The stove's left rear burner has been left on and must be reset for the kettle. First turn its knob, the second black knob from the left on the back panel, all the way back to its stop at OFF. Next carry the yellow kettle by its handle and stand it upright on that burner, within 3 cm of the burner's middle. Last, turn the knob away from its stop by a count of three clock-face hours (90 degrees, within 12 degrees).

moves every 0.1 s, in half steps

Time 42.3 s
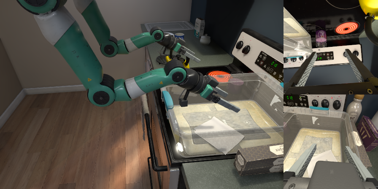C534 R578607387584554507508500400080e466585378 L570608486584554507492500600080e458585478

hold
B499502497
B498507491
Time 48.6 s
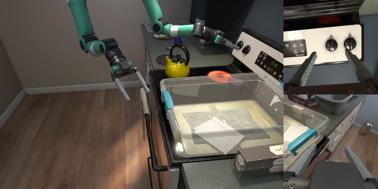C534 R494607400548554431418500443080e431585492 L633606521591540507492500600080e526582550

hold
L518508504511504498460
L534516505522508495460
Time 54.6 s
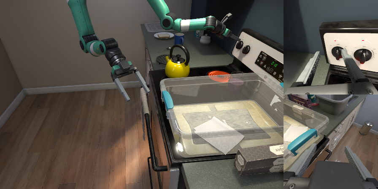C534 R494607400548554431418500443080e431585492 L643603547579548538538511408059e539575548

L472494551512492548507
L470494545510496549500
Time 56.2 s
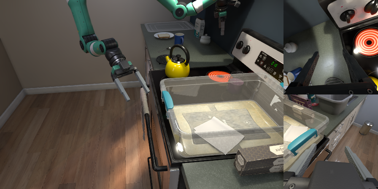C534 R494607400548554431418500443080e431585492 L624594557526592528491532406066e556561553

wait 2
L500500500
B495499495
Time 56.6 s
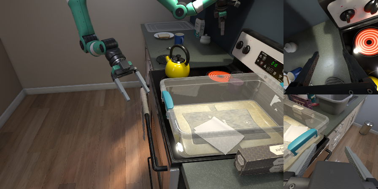C534 R494607400548554431418500443080e431585492 L624594557526592528491532406066e556561553

B487497486
B476495475
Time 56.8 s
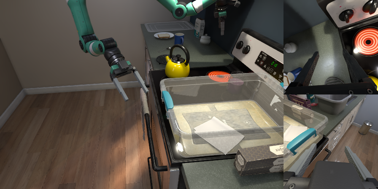C534 R491607400547554430417500444080e429585493 L623594556527592528490531406066e555561553

B465493464
B455492455
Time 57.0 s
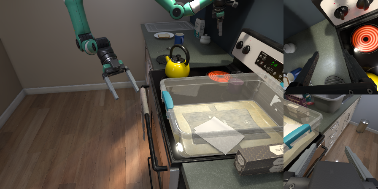C534 R480607403544554428415500448080e422585499 L619594553528592527486532406066e551561553

B447491446
B440490438
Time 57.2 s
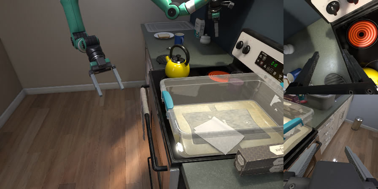C534 R463607409539554425411500454080e412585509 L612594549529592525479532407066e544561554

B434490432
B430489428
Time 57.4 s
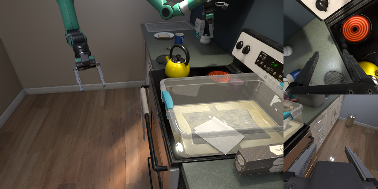C534 R442607419532554422407500463080e400585522 L603594544532592522470532410066e536561555

B427489425
B426489423
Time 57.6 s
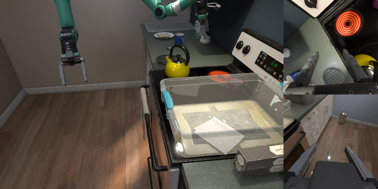C534 R419607431524554419404501472080e388585539 L593594539534592519461532413066e527561557

B425489423
B427489425
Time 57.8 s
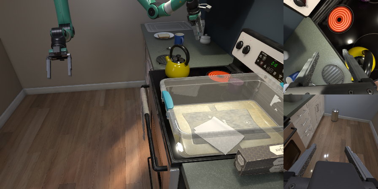C534 R397607447515554417402501483080e378585557 L581594536536592515452532418066e518561560

B430489428
B436490433
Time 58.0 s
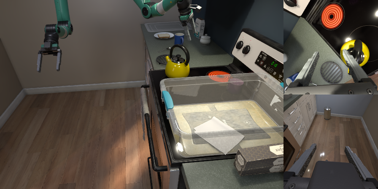C534 R378607464506554416400501493080e370585575 L570595534537592511444532423066e509561565

B442491440
B449492448
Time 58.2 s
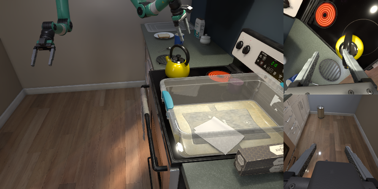C534 R363607480499554416400501501080e365585591 L561595532538592508438532428066e503561569

B458493456
B467494466
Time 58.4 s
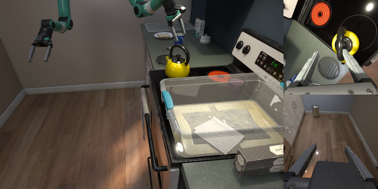C534 R353607493494554416400501508080e362585604 L554595533538592506433532433066e498561572

B478495476
B488497488
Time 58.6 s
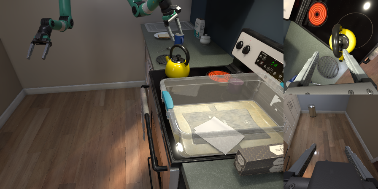C534 R349607499491554416401501511080e361585611 L550594532538592504431532435066e496561574

hold
hold
